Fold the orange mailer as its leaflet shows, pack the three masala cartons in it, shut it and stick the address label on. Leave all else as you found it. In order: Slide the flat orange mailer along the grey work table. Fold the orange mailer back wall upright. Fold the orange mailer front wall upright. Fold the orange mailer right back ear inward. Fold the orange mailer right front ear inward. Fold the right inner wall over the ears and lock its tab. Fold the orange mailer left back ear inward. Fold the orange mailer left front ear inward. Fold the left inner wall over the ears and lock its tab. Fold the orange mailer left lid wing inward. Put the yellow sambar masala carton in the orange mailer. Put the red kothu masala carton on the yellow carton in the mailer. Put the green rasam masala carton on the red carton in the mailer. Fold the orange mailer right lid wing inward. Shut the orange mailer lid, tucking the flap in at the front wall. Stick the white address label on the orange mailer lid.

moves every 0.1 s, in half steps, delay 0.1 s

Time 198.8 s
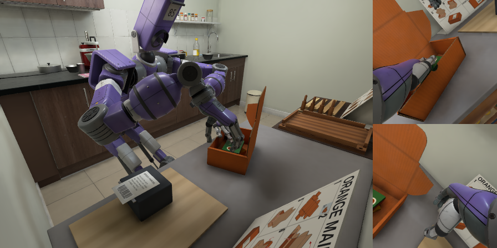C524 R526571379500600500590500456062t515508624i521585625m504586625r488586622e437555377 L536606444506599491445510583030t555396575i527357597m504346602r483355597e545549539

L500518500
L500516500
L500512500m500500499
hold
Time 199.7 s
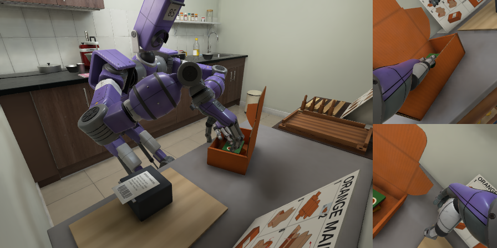C524 R526571379500600500590500456062t515508624i521585625m504586625r488586622e437555377 L536609444506599490445512583030t555396575i527357597m504345599r483355597e545551540

R528508489501502504500 L499514501t502501500m500503504
R552516476504502507500 L500516500t499500500r500501501
R565520472503500509500 L500518500t502501500m500503504r500499500
R564520476503500509500 L499520501m500505506
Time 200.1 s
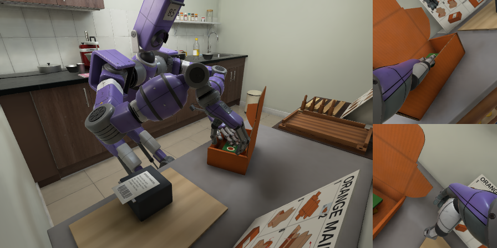C524 R531572376497600502589503455062t515508624i521585625m504586625r488586622e443555378 L536609444507599489445513582030t554395574i527356596m505344598r483355596e545552540

R554520512504500510500 L499522501m500506507r500501502
R539516546504500510500 L499522501r500501502
R524510538 L497522503t503502501m499507508r499501501
R510504513 Lm499507509
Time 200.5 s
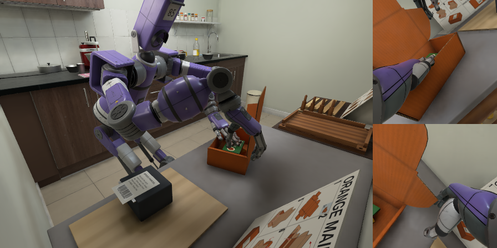C524 R543576380489599505589512456062t515508624i521585625m504586625r488586622e458555384 L536610444508599487445515582030t553395573i527355595m505343598r482353596e544553540

Lt503502502i499502502m499508509r500502502
Lt503502502i499502503m500509510
Lm500510511r500503503
Lt505503502r500501501
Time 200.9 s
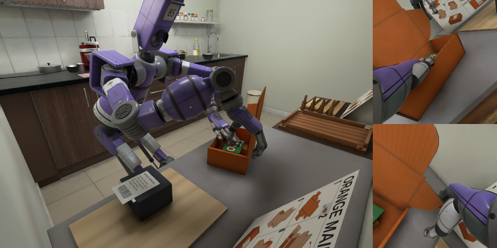C524 R543577380489599505589512455062t515508624i521585625m504586625r488586622e458555384 L536610443508599486445516582030t553395574i527356596m504344599r482355597e544554541

R501502499 Li500502502m500510511r500502502
Li500503503r500501500
Lt505503501r500501500
Lt505503501i500501501r500501499
Lr500500499
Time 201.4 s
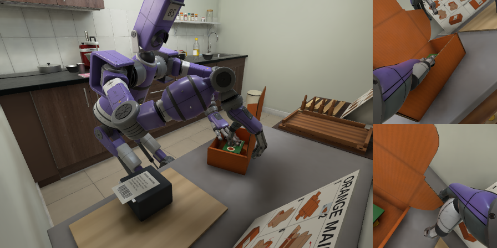C524 R543577380489599505589512455062t515508624i521585625m504586625r488586622e458555384 L536610443509599486445516582030t554396575i527357597m505345600r483355598e544554541

Lt506503501m499510511r499500497
R482502507503500503500 Lt506503501r499499496
R446502525506498506500 Lt507503501r499498496
R428504540504498507500e449508480 Lm499512512r500500497
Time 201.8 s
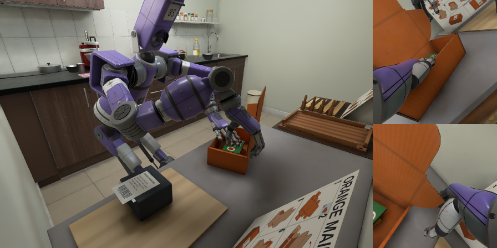C524 R538577383488599506589514456063t515508624i521586625m504586625r488586622e454556382 L536610443508599486445516582031t555396574i527356597m505344600r482354595e544554541

R439508549e456508484 Lt504502501r500502503
R459508552500500500500i500497500 L497522503t504502501m499513512r500501502
R473506552499500493500 Lr500498500
R485504554493500484500i501495500 Lm499513513r500500502
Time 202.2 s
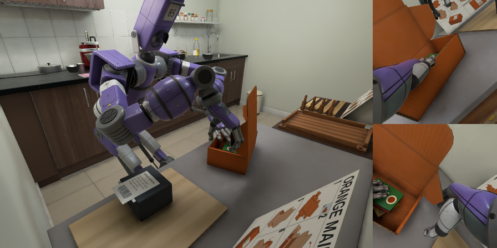C524 R528578394489599506589512456064t515508624i521589625m504586625r488586622e446559380 L536610443508599486445516582031t557396574i527356597m504345600r482354595e544554541

R498502555487500476500i501494500
R507500552487500473500
R514500540489498474500 Lr500499499
R515502530490498479500i500499501 Lm499514514r500500499
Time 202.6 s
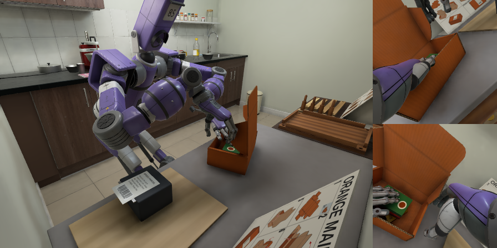C524 R529578404508600496589492455061t515508624i521583625m504586625r488586622e444563380 L536610443508599486445516582031t556396574i527356597m504345600r482354596e544554541

R517502526490500479500 Lr501500500
R520504523490500482500 Lt503502501r501501501
R525504520490498482500i501500500 Li500502501m499515515r500501502
R527506516490498482500i501501500
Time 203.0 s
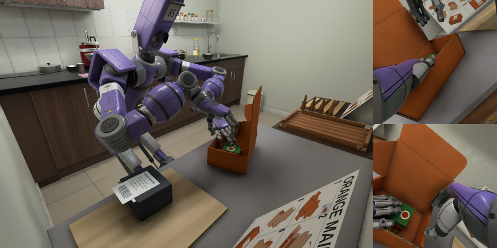C524 R533578409522597490587476457061t515508624i521583626m504586625r488586622e445567382 L536610443508599486445516582030t555396575i527357597m504345600r483354596e544554541

R527506516490500482500i501502500 Lm499516516r500500499
R538508513489504480500 Li499503503r500501501
R561512510487508479500i501502499e535522524 Li500502502r500501500
R566514502489510480500i501502499e539518526 Lm499517516r500501501
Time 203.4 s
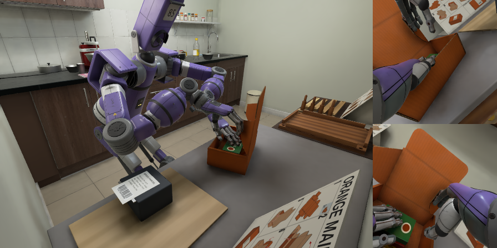C524 R541579411534592482582461457062t515508624i521584626m504586625r488586622e447570385 L536610443508599486445516582030t555396575i526358597m504345600r482354597e544554541

R551510492494508489500i501503499
R531506489497504494500 Lt504502500
Ri500503500
R504500496 Lt504501500i500501502m500517516
